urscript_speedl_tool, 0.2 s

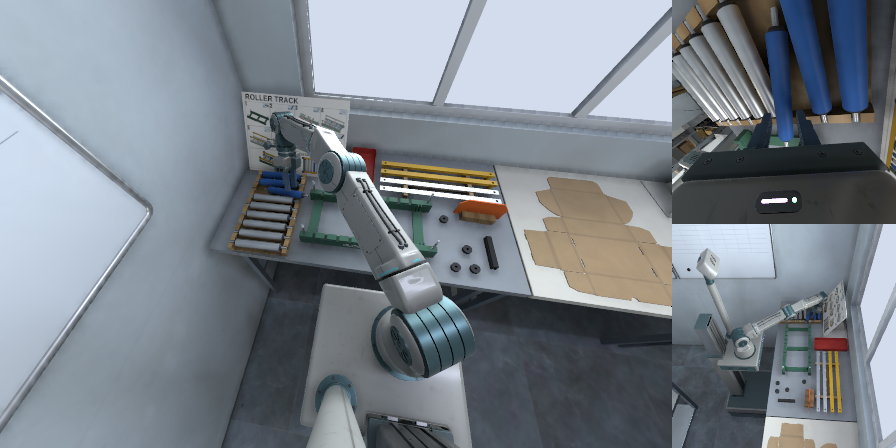R -175 663 582, 1 90 -45, 39 41 83, 35. Base. Camera 731, 0 85 52, 100 0 0

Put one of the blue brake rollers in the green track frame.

speedl(in_tool([-0.001, -0.003, 0.052, 0.00, 0.00, 0.00]), a=5)
rq_move(175)
set_base([0.000, 0.000, 0.00])
